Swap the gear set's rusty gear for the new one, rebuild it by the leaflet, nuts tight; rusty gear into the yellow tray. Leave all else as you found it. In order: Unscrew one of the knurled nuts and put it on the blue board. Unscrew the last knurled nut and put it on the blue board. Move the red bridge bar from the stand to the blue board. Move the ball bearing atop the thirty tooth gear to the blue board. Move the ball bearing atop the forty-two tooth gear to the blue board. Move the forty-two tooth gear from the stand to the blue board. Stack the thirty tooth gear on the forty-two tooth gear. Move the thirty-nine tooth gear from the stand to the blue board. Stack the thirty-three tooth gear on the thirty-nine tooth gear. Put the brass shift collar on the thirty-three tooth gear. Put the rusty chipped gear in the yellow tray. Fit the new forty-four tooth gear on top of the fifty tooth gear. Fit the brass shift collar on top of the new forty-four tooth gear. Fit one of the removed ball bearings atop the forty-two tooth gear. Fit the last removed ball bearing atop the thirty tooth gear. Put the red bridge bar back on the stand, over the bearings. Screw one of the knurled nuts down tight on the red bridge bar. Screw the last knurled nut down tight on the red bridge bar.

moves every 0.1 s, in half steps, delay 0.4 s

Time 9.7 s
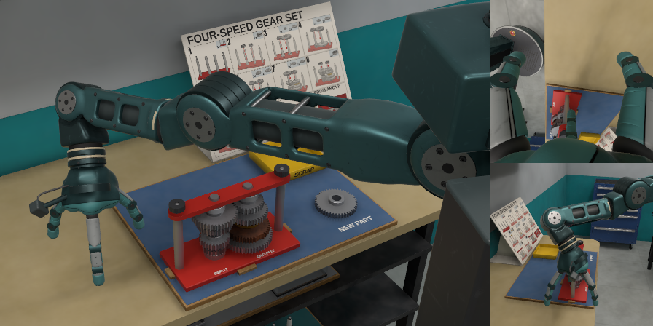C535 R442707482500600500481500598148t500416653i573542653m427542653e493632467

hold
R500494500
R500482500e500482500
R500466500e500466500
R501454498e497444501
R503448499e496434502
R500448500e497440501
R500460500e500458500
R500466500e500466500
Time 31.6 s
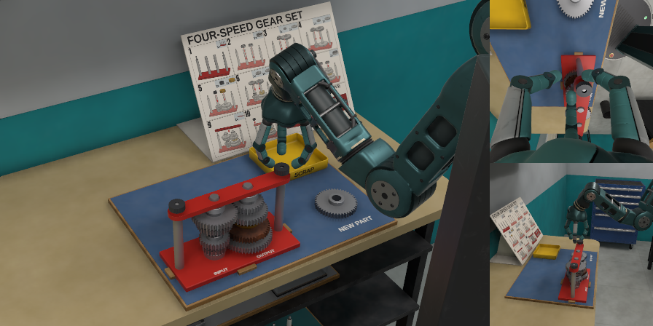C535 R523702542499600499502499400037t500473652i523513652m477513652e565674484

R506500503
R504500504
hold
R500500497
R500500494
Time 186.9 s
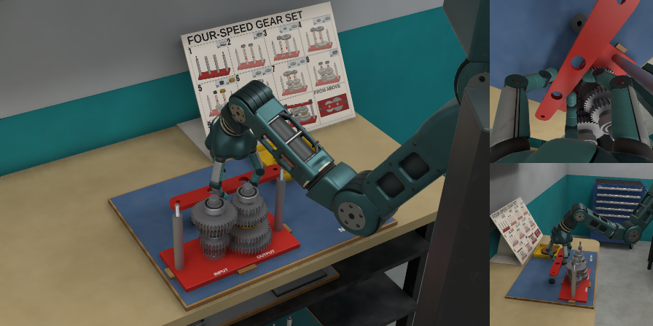C535 R498716539500600500551500414043t500466652i524514651m476514651e553688488

R506480425i496494498m504494498
R504492447i496494498m503494498
R501498472i496494498m503494498
R501500490i497494498m503494498
R500500500499500499500i497494498m503494498
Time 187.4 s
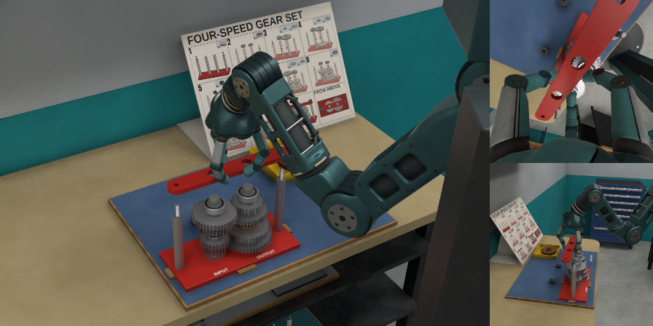C535 R499698522499600500552501414043t500466652i524514651m476514651e549688483

R500500500i497494498m503494498
Ri497494498m503494498
Ri497494498m503494498
Ri497493498m502494498
R501506501i498493498m502494498
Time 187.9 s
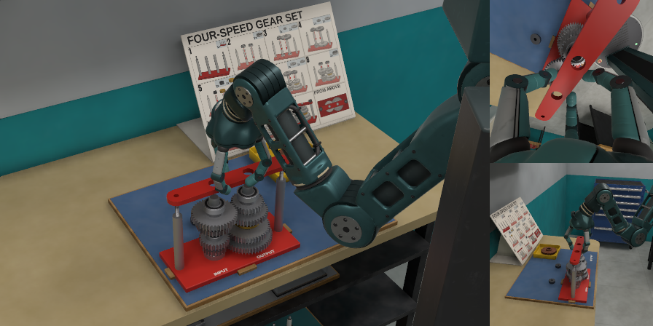C535 R499698517500600500552500414043t500466652i524514651m476514651e549688481

R503514500t500512496i498493498m502493498
R503520500i498493499m502493499
R500520500i498493499m502493499
R501522499t500511497i498493499m502493499
R501522499i498493498m502493498
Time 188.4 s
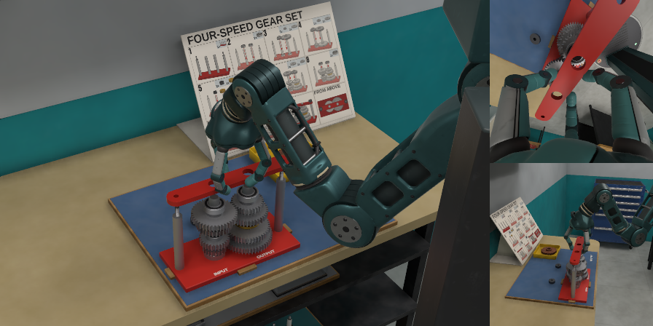C535 R499699517500600500552500414044t500466652i525514651m476514650e550689481

R500520500i498493498m502493498
R500518500i498493498m502493498
R501510499t500512496i499493498m501493498
Ri499493499m501493499
Rt500511497i499493499m501493499
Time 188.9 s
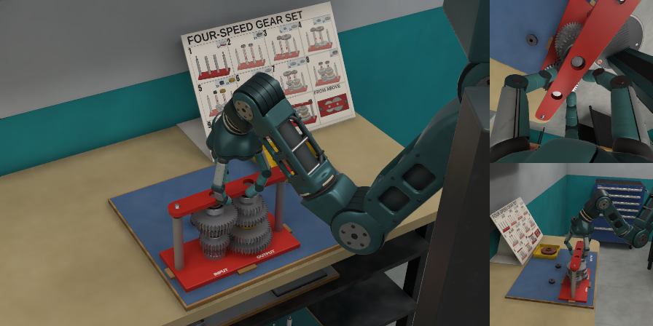C535 R499706517500600500552500414044t500466652i525514651m476514651e554691479

Ri499493499m501493499
R500502500t500508497i499495499m501495499
R500502500500498500500t500503499i500498500m500498500
Rt500499500i501500500m499500500
Rt500499500i501501500m499501500
Rt500499500i502501500m498501500
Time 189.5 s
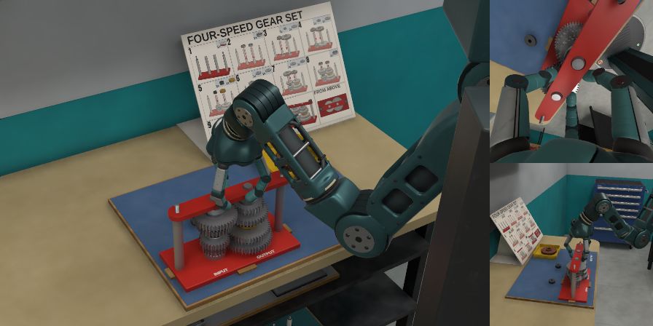C535 R499707517500600500552500414044t500466652i525514651m476514651e554691479

Rt500498500i503502500m497502500
Rt500495500i507504500m493504500
Rt500492500i512507501m489506501
Rt500495500i510506501
Ri506503501
R500498500m497502501
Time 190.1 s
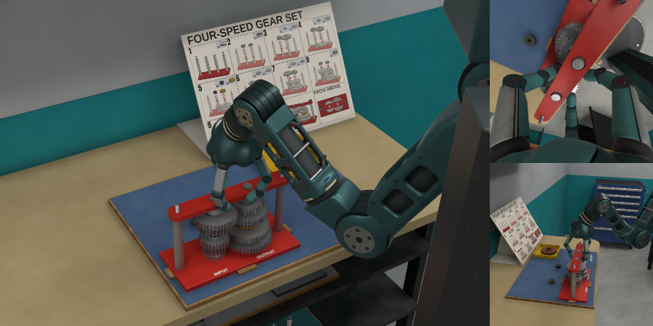C535 R499707517500600500552500415050t500463652i527516651m473515651e555691479

R500490500e499492501
R500476500e500476500
R500460500e499462501
R500448500e494456503
R501450499e496456502
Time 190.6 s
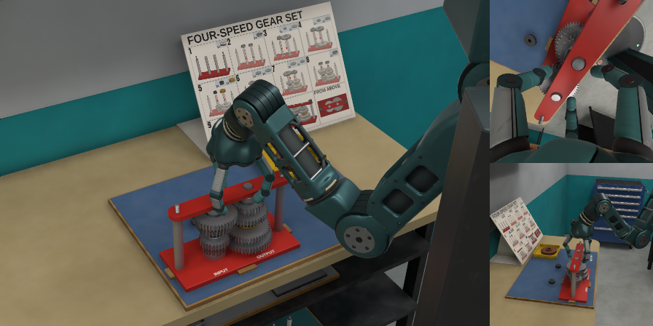C535 R499707517500600500552500415070t500457652i538522652m463522652e554691479

R500456500e499456501
R500460500e500458500
R500460500e500460500
R500466500e504462498
R500478500e507470495
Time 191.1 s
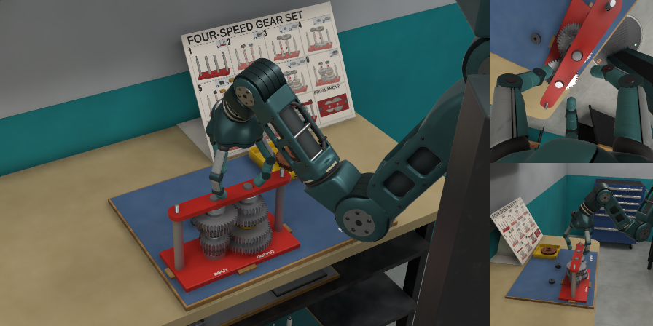C535 R499695517500600500552500415070t500457652i538522652m462522653e554680479

hold
hold
hold
hold
hold
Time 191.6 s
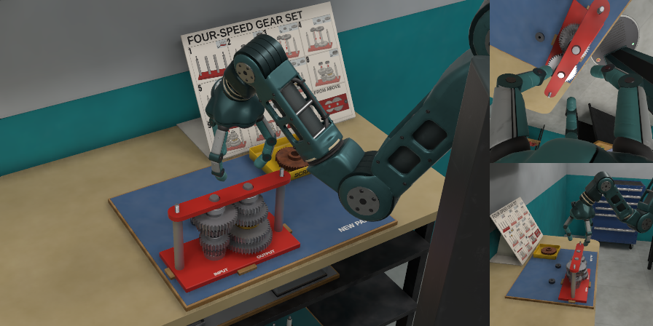C535 R499687517500600500552500415070t500457652i538522652m462522653e555671479

R497494506500498500500t500505500i495497500m505497500
R491494513501496499500t500511500i491495500m510494500
R479514527500494497500t500512500i490494500m510494500
R469540540499492499500t500502499i497498499m503498499
R461558551500490500500t500505499i492495498m508496498
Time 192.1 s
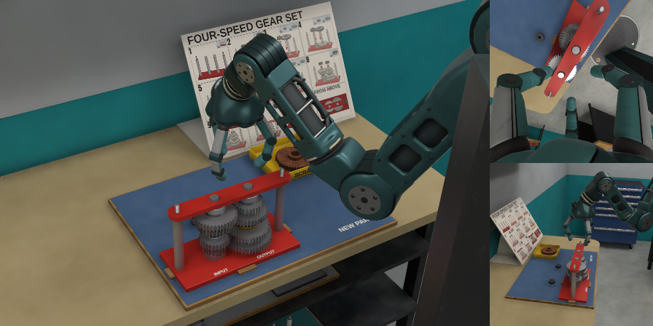C535 R499687517500600500553500415068t500458652i537521652m463521653e554671479

R455564556501490501500t500502500i497498500m502499500
R457572553500490503500t500503500i497498500m504498500
R463578547500490503500t500499501i501501501m499500501
R469584540501492501500t500501500i498499500m502499500
R475588531503494503500t500506499i493496498m507496498
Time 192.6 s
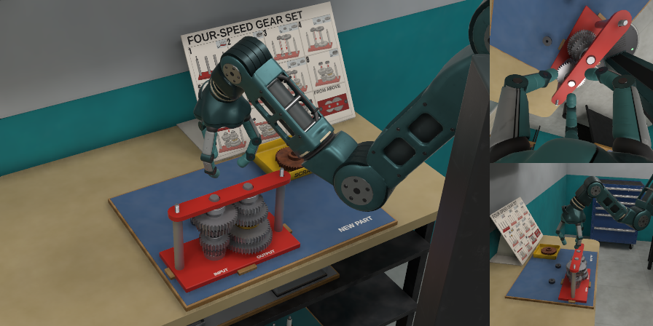C535 R492696526502600500559499419046t500468652i527516651m473516651e551669484

R481592524503494503500t500501500i499499500m502499500
R485588519i502501501m498501501
R489568515500498503500
R495544509
R496522504
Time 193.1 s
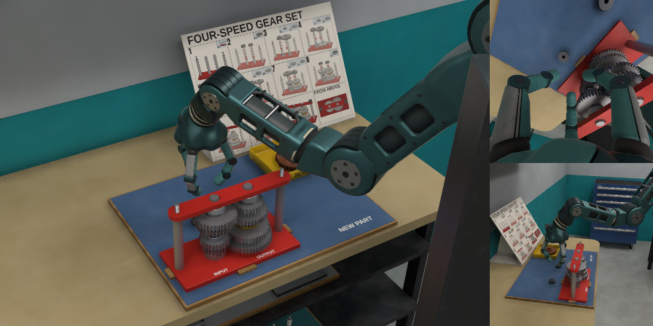C535 R483718537502600500564499424037t500472652i523513651m477513651e548665488

R499510501
hold
hold
hold
R500512500
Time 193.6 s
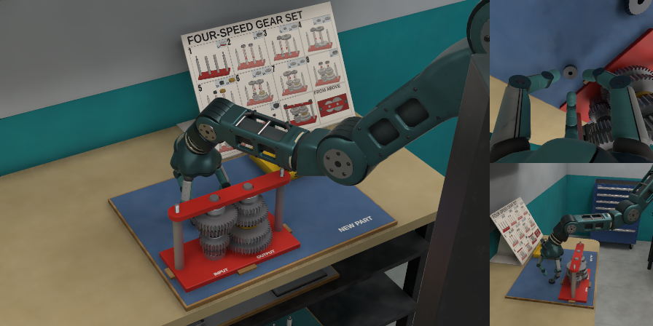C535 R481731540501600499566499425043t500470652i526515652m474515653e546663490

R500526500
R500534500
R500534500t500502500i498499500m503498500
R501528501t500508500i493496500m505497500
R501520501t500510500i491495500
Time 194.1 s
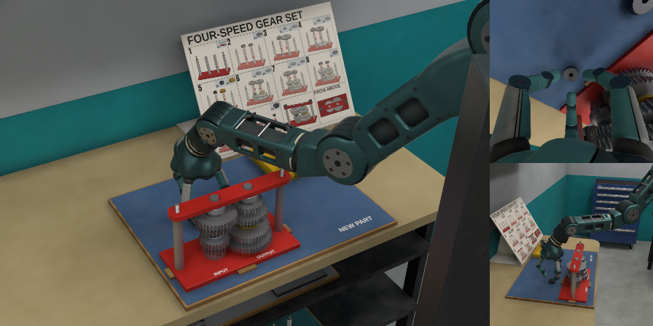C535 R481735540501600500566499425043t500470652i526515652m474515653e546663491

R500508500501498501500t500504500i496497500m505497500
R500502500t500502500i496498500m505497500
Ri498499499m502499499
Rt500507498i491495496m509495496
Rt500513494i484491491m515491491
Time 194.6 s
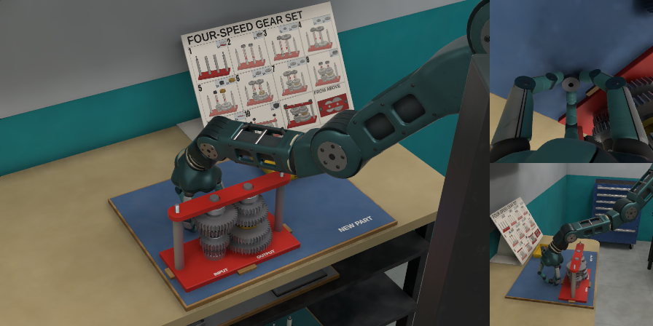C535 R481740540500600500566500425029t500478652i519511653m479512653e544661492

Rt500517492i480489489m519489489
R500496500
R500480497t500515493i482490490
R498460490
R496436480500496500500
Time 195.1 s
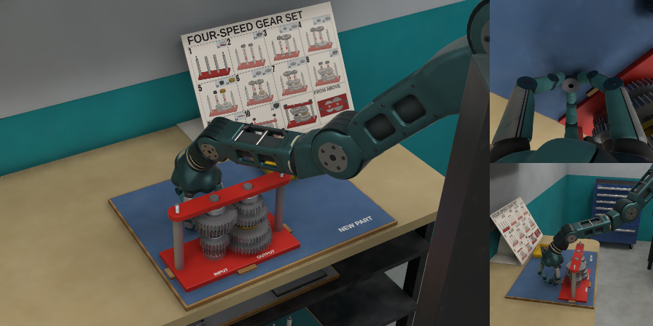C535 R481741540500600500566500425024t500480652i516510651m482510651e544661492

R494416471500494500500
R492408461499492499500
R494408456499492499500
R489410450499492499500
R489416441499490499500
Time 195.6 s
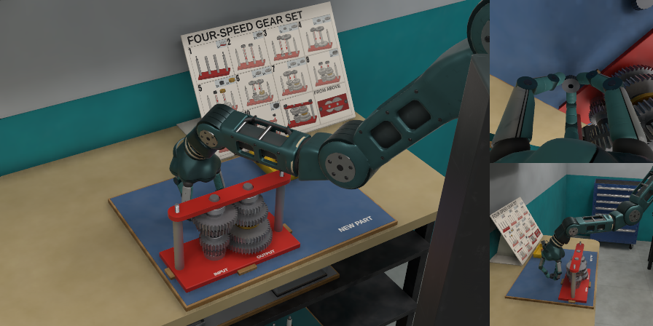C535 R480728537499600500568501427023t500480652i516509651m482510651e548665488

R487426431499486499500
R485434424499484499500
R485438421499486499500
R486442426499486499500
R489456444499490499500
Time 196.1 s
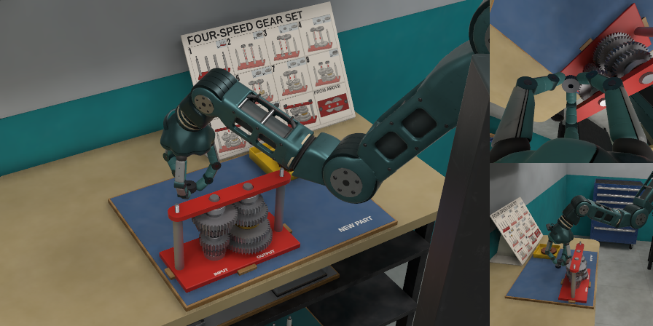C535 R477705522500600500574500433023t500480652i516509651m482510651e547667482

R493470464500492500500
R496484480
hold
R499498499499500499500
hold
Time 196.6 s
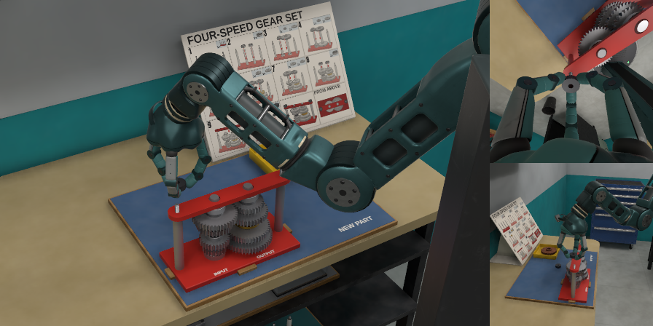C535 R474692505500600501581500442023t500480652i516509651m482510651e544666477

Rm517489491
hold
hold
R501516501
R501532501
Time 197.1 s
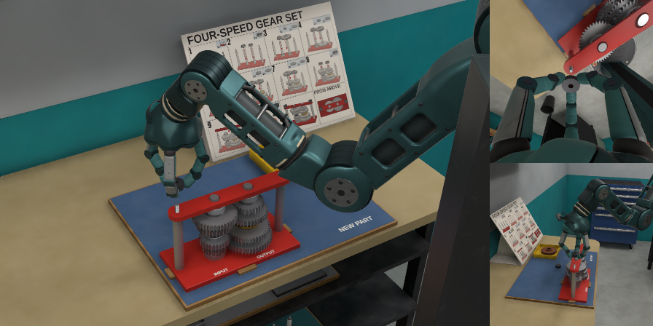C535 R474691504501600500582500442023t500480652i516509651m482510651e543666476

R503538500
R501534501
R501528501
R500518500
R500508500
R501504499i483491491m517489491
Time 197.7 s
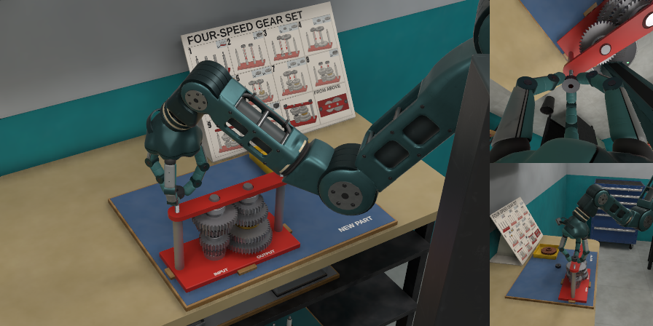C535 R474698504501600500582499442023t500480652i516509651m482510651e546668476

Rt500516492m517489491
Rm517489491
Rt500519490i479489488m520487488
R500504500t500524487i473485482m527483482
R500508500t500525486i472484481m528482481
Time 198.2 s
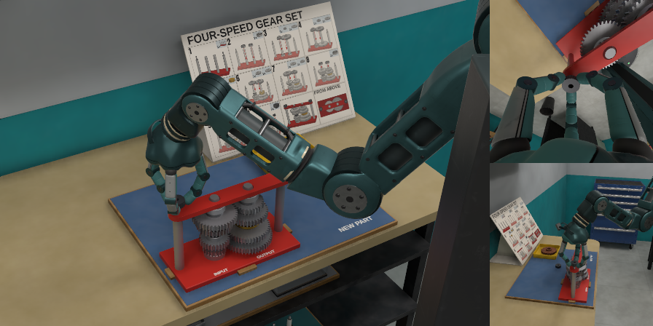C535 R474701505500600500582500442023t500480652i516509651m482510651e547668475

R500508497i472484480m528482480
R498504496500508500500i472484481m528482481
R497502494499546501500i473485481m527483481
R500502494500586500500m527483481
R497502494500604500500m527483481
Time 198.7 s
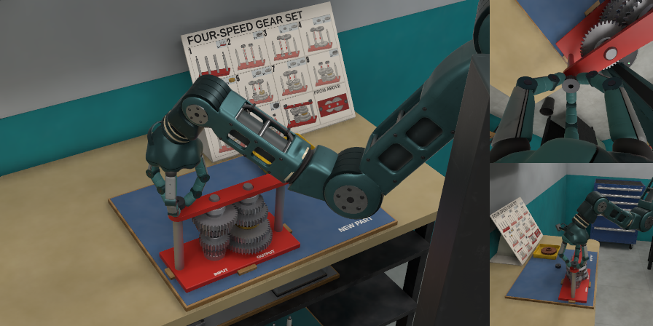C535 R474702505500600500582500442022t500480651i516509651m482510651e547668475

R497502494501610499500t500519490i479488487m521486487
R497502494501612499500t500507498i492496497m508495497
R497502497500604500500t500499500i501500500m499500500
R497500497500566500500t500499500m499501500
R496500499t500499500i501501500m498501500
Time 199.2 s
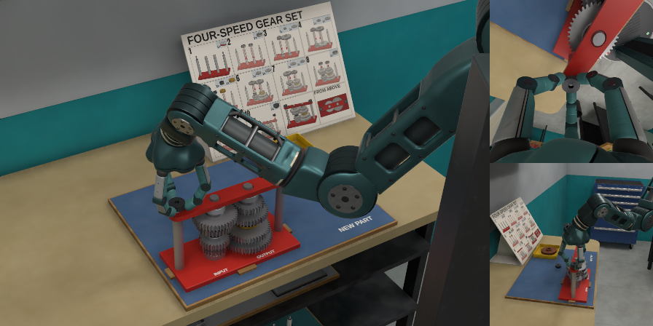C535 R474703505500600500523500403022t500480651i516509651m482510651e540664473

R488496508500496497500t500499500i501501500m498501500
R477492514500486500500t500498499i502501499m497502500
R466494496500484500500m498501500
R465496471501488501500
R496498469501498501500i493496497
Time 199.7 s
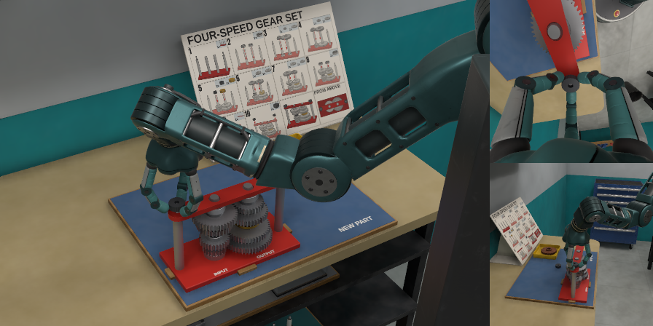C535 R474703504500600500475500403028t500477652i519511652m480511652e532658474

R537500483500506500500i498499499
R563500490499500499500t500499501i501501501
R573504491497494497500m499500500
R543502509t500509498
R502498537
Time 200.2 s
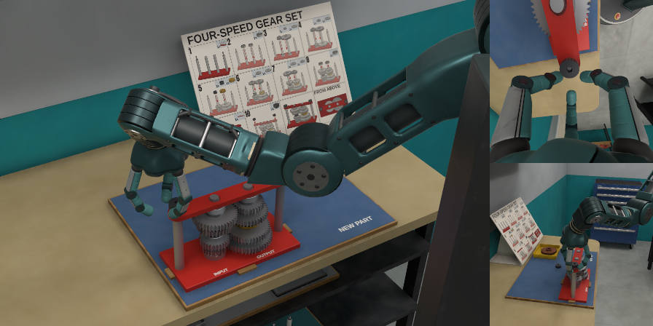C535 R469701501499600501483501402033t500474652i520512651m478513652e532658472

R474500555t500501500i501501500
R466502564501498499500t500499500
R467504530500496500500m506496498
R469500480500494500500t500499500
R466496448501494501500m501500500
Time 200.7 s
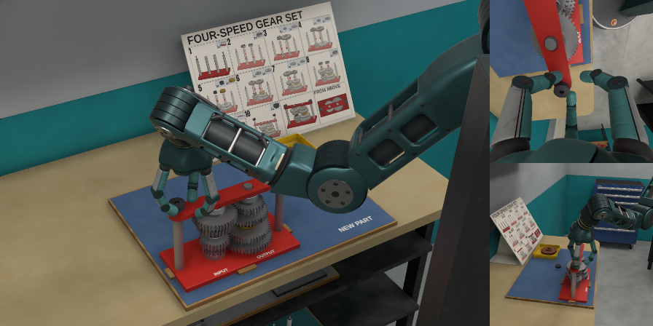C535 R477701505500600500486500401038t500475652i522513652m472516653e536661474

R463496440502494504500
R491498457501494501500i493496498
R533504481500496500500t500499500i497498499
R562504497500496500500i499500500m499500500
R578506503497496497500
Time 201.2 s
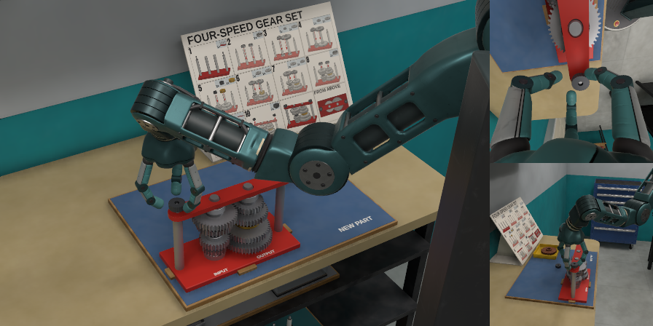C535 R470702504500600500490500400039t500474652i527516653m478513652e530657473

R550502516497496497500t500509499
R503496535500496500500t500506499
R470498551500494500500t500501500i501500500
R456502557500496500500t500499500
R462504525500496500500m507496498
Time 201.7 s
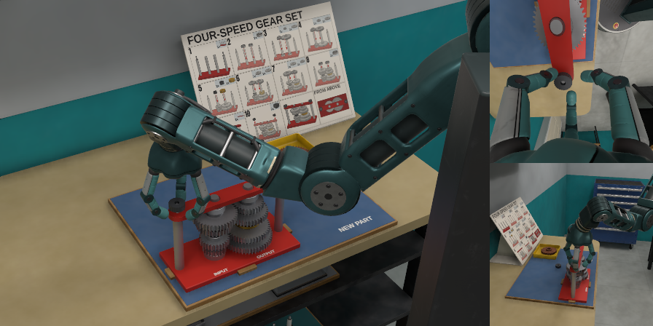C535 R479702502500600500495500400038t500471652i523513652m477513652e540665472

R471500479500494500500
R473496446501494501500i498499500m501499500
R474496433502494504500i494496499
R498500455501494501500i492495499
R535504486500494500500i496498499
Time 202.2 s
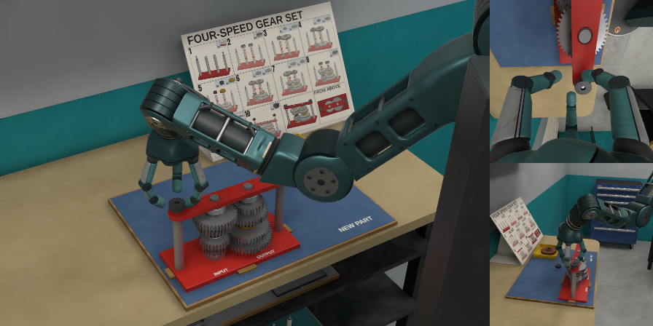C535 R472702509501600499501499400041t500473652i529517653m477513652e534659475

R560504506499496499500i499500500
R574506513497496497500
R545502522499496499500t500509498
R497496536500496500500
R464498546501496499500t500501500
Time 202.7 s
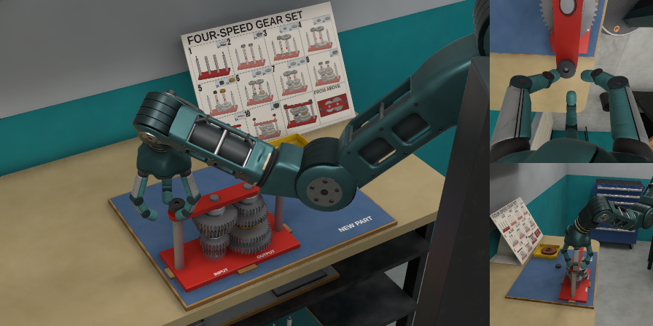C535 R472701500499600501507501400040t500467654i522513652m477513652e539664471

R452500551501496499500t500499500
R458504519500496500500m507496498
R473502476499494501500
R480496442500494503500m501500500
R481498429500494503500
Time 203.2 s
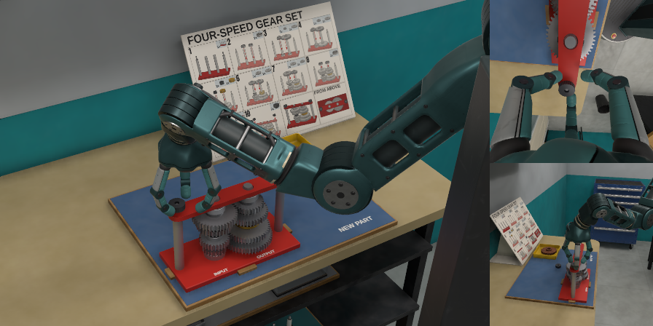C535 R475702508500600500512500401040t500474652i523513652m472516654e537662475

R503500455501494501500i493496498
R535504491500494500500i497498499
R557504514i499500500
R572504522497496497500
R544502529499496499500t500508498
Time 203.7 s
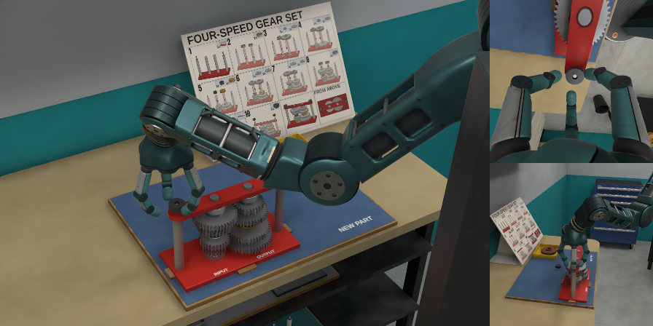C535 R470702500500600500517500402038t500473652i525514653m477513652e536662471

R493496534500496500500t500506499
R458498540501496499500t500501500
R446500548503496500500
R464504540500498500500m507496498
hold
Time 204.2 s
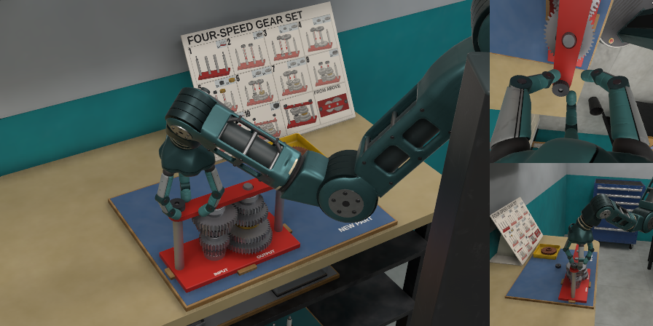C535 R480702505500600499523499403039t500473652i523513653m474515653e542666473

Rm501500500
hold
hold
R496502496
R492504500
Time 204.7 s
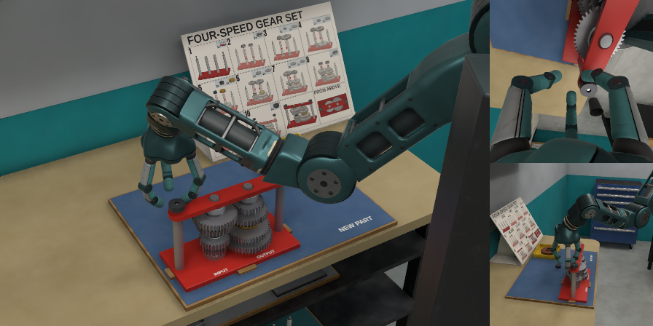C535 R471703513500600499525499403037t500473652i523513653m477513652e537662477

R493504502
hold
R503498497
hold
hold
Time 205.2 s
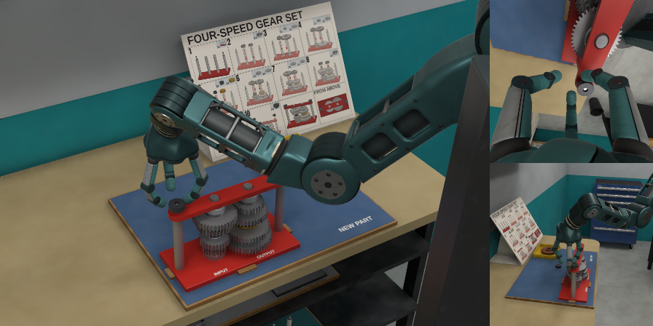C535 R471702511500600500525500403037t500473652i523513653m477513652e537662476

R492502476500496500500
R486502453500494500500
R483500436500494500500
R484500431499492501500
R508500461500492500500i492495497
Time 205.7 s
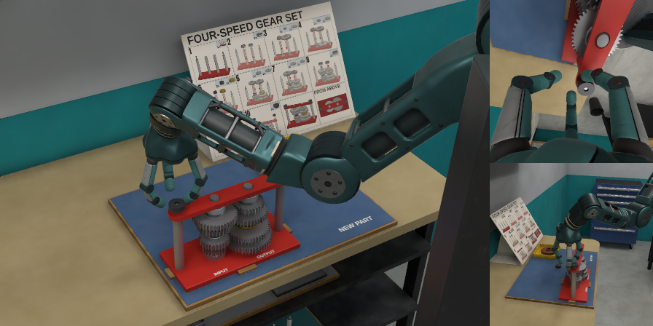C535 R471702510500600500526500403038t500473652i524514653m477513652e537662476

R541502499500494500500i497498499
R559500521499494501500
R567502531500496497500i501500500
R536504532498496496500t500508498
R483498533499494499500t500507498
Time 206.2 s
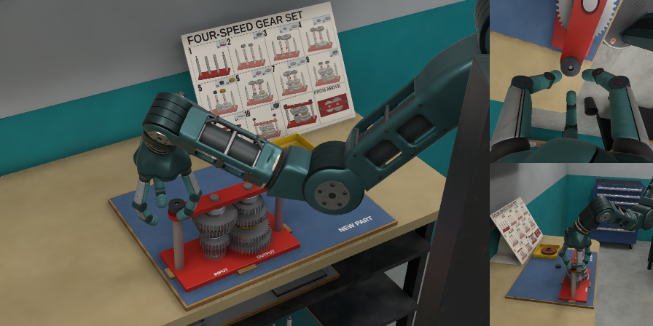C535 R471702499499600501533501406038t500471653i523513652m477513652e540665471

R451498536500494500500t500501500
R441500535501494501500
R459504503500494500500m505497498
R484502464500494500500m502499499
R495498437500494503500
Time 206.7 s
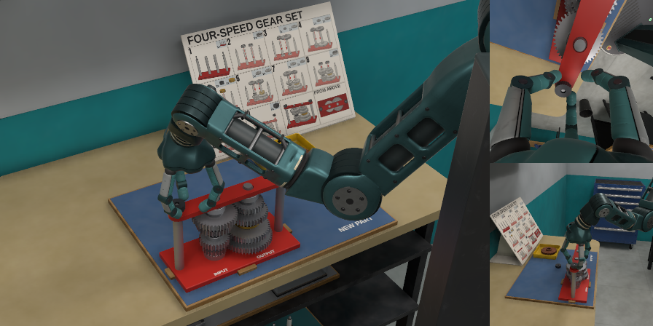C535 R477702506500600499538500407040t500474652i524514652m472516654e541665475

R498498428500494503500i492496499
R513500458501494501500i490494498
R537504501500494500500i496497499
R553502531497494500500i499500500
R560504544499494499500i501501500
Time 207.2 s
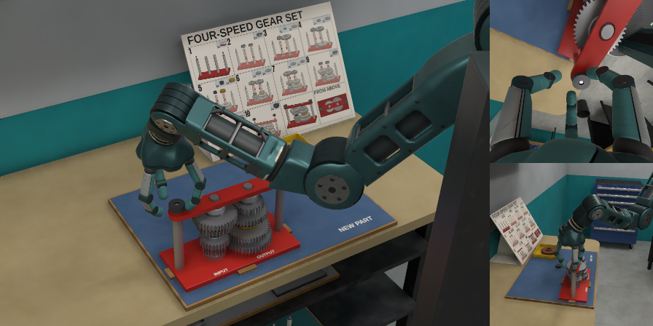C535 R470702502500600500543500410042t500473653i529517653m477513652e539664471

R532504540500496497500
R483496531500494500500t500506498
R449496527500494500500t500501499
R436500526501494499500
R456502498501494499500m506497498
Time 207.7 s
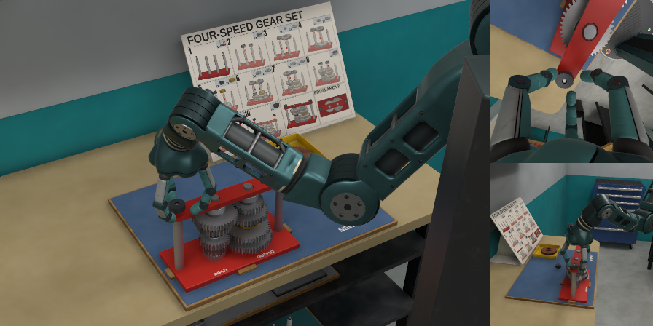C535 R479703504500600500549500413038t500471653i523513652m477513652e547669473

R488502462499494501500m502499500
R505498435499494504500
R510498423499494501500i493496499
R519500458501494501500i490494498
R534504507500494500500i495497499
